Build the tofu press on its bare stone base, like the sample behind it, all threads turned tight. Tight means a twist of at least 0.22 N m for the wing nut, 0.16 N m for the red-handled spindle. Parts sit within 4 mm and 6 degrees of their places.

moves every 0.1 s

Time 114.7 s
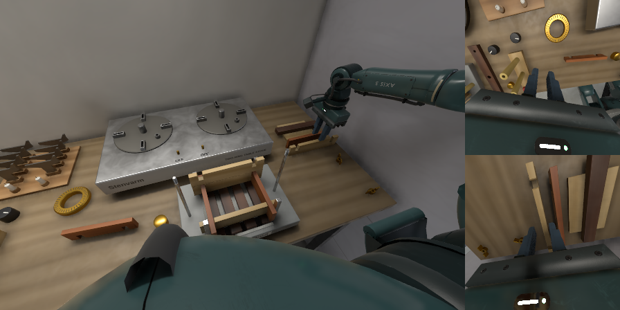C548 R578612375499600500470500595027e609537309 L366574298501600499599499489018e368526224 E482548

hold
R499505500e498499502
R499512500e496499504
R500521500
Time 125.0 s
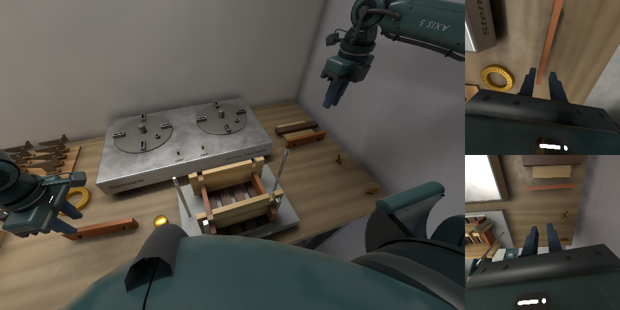C548 R570573365500600500589500546018e612523303 L405612293500600499520499402027e368535232 E482548

L501512500
L501522500e501503507
L501528501e501504509
L500525501
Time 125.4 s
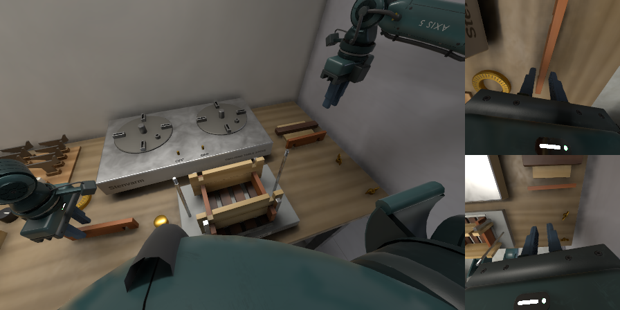C548 R570573365500600500589500546018e612523303 L406622293500600499520499402027e369536235 E482548

L500517500
L500508500
hold
hold
L500500500500500500473
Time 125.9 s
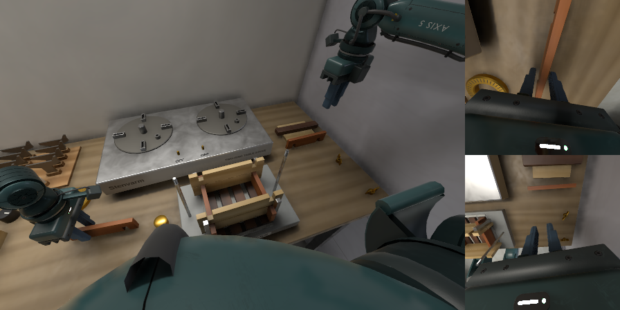C548 R570573365500600500589500546018e612523303 L406625293500600499520499402027e369538237 E482548

hold
hold
hold
hold
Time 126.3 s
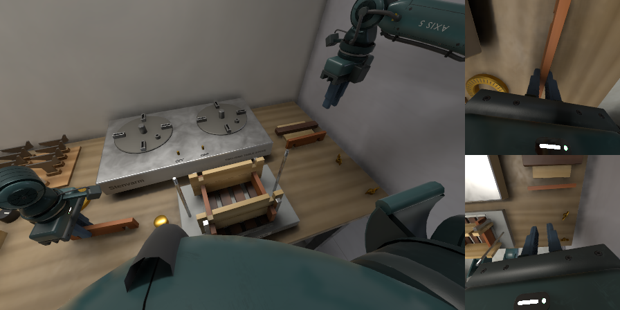C548 R570573365500600500589500546018e612523303 L406625293500600499520499402011e369538237 E482548

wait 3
L500494500
L500486500500501500500
L501473503500503500500
L504463507500507500500
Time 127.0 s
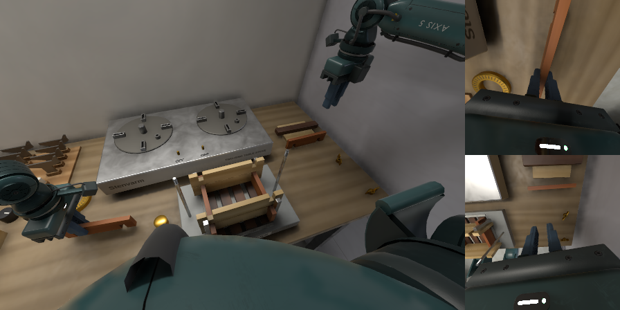C548 R570573365500600500589500546018e612523303 L406619294500600499518499402011e369536235 E482548

L509458517500512500500
L514459527500517500500e508482524
L519467537500519500500e512483535
R500500500 L522474543500519500500e517485542
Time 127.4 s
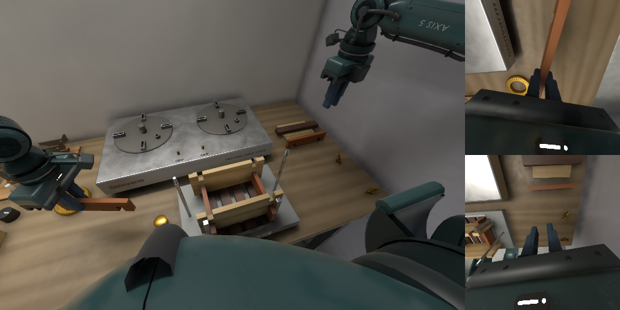C548 R570573365500600500589500546018e612523303 L411603305500600499496499400011e371529244 E482548

L524480545500518499500
L525482546500518499500
L526484547500518500500
L527483546501519500500
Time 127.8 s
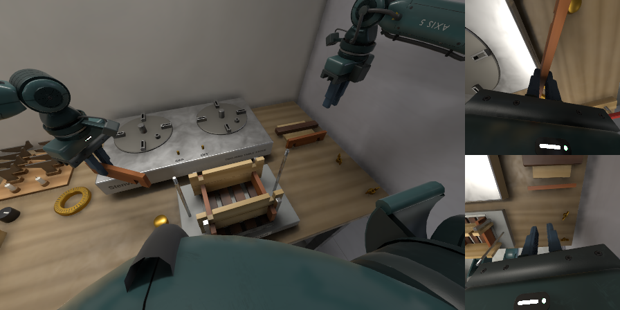C548 R570573365500600500589499546018e612523303 L421595324500600498469498405011e382526263 E482548

L532481539501519500500
L537479531501518500500e532491532
L544479517501518500500e529488525
L548478503501518500500e524488518
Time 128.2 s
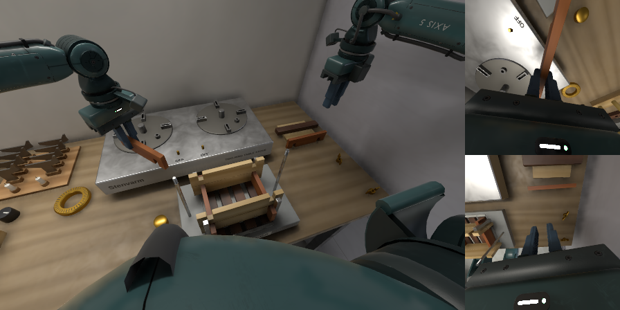C548 R570573365500600500589500546018e612523303 L437586337500600499444499417011e395522276 E482548

L548479489500519500500e518488511
L546482479500519500500e514488507
L546483474500519500500e513488505
L546483473500518500500e515488506
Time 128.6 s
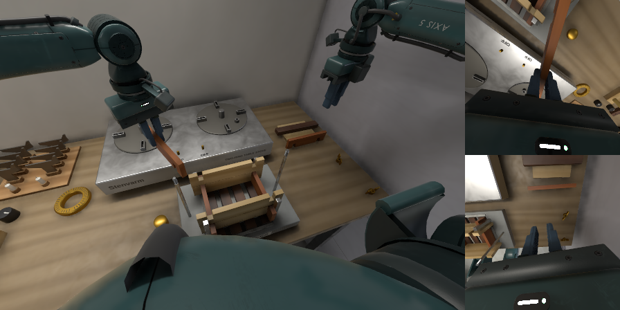C548 R570573365500600500589500546018e612523303 L457578330499600500423499436011e402517280 E482548

L545485473499518500500e517491508
L544490473499518499500e519492509
L540503476500517499500
L533516480500515500500
